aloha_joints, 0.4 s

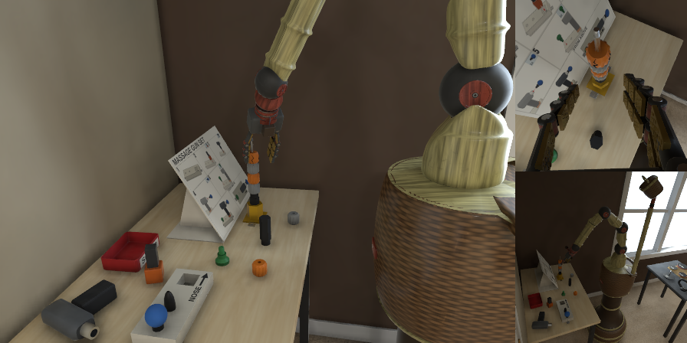R joints 18 7 37 107 -76 23 -62, 519 -267 1010, 21 -47 -86, -91 -42 1, 66. Torso joints 311. Base. Camera 340 821 1370, 16 -92 -35, -99 -15 -4
[0.311, 0.129, 0.653, 1.868, -1.329, 0.406, -1.090, 0.50, 0.311, 0.000, 0.000, 0.000]

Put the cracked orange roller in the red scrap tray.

[0.390, 0.232, 0.607, 1.787, -1.316, 0.366, -1.179, 0.19, 0.311, 0.000, 0.000, 0.000]
